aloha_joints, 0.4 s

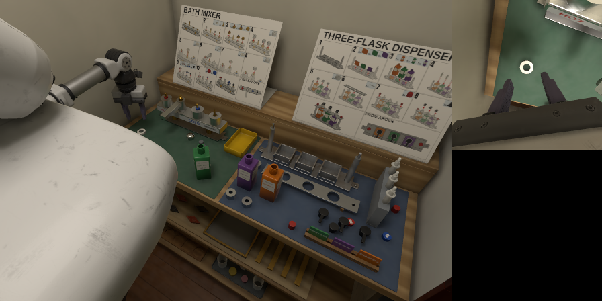R joints -81 97 86 87 83 94 150, 694 337 87, 1 0 -100, 38 -92 0, 51. Torso joints 602. Camera 97 -315 676, 66 30 -69, 40 -91 -1
[-1.408, 1.699, 1.497, 1.521, 1.446, 1.644, 2.624, 0.47, 0.602]

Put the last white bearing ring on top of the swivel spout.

[-1.415, 1.673, 1.533, 1.539, 1.472, 1.605, 2.435, 0.47, 0.602]
